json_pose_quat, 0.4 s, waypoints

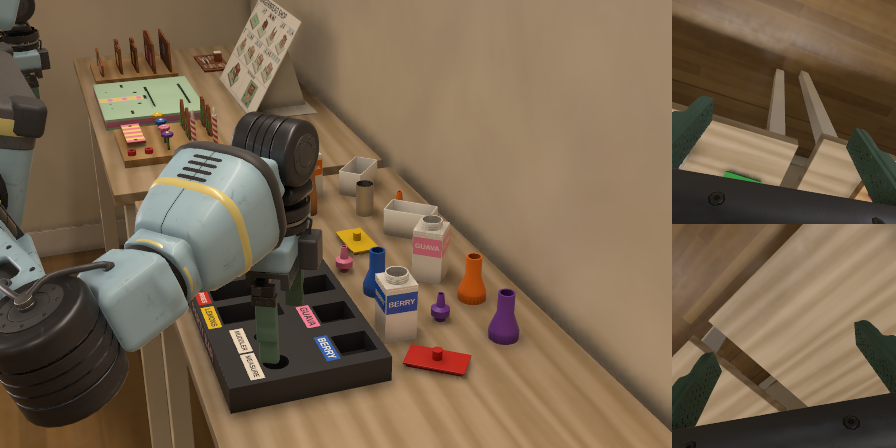R 346 -434 291, 1 0 -100, 58 81 0, 110. L 216 545 271, 1 1 -100, 0 100 1, 110. Base. Camera 29 -1250 829, 38 82 -43, 90 -43 -1
{"right": {"position": [0.346, -0.434, 0.291], "rotation": [0.002, 0.307, 0.952, 0.001], "gripper": 0.110}, "left": {"position": [0.216, 0.545, 0.271], "rotation": [0.004, 0.000, 1.000, 0.003], "gripper": 0.110}, "base": [0.000, 0.000, 0.000]}

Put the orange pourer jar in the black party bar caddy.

{"right": {"position": [0.347, -0.432, 0.291], "rotation": [0.002, 0.307, 0.952, 0.000]}, "left": {"position": [0.218, 0.546, 0.271], "rotation": [0.003, 0.000, 1.000, 0.002]}, "base": [0.049, 0.045, 0.010]}
